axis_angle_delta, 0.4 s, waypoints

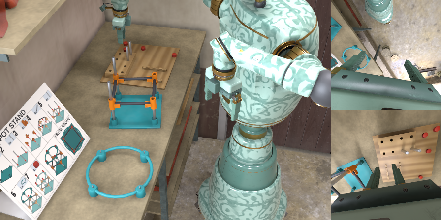R 413 -506 222, 6 -3 -100, -53 -85 -1, 34. L 312 253 379, 0 0 -100, -23 97 0, 110. Base. Camera 807 1109 1228, -26 -71 -66, -93 37 -4

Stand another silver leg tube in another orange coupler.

right position: -4.2 -7.9 -8.3; rotation: 0.46 0.89 0.02 3.6
left position: 0.0 0.0 0.0
base: 0.0 0.0 0.0
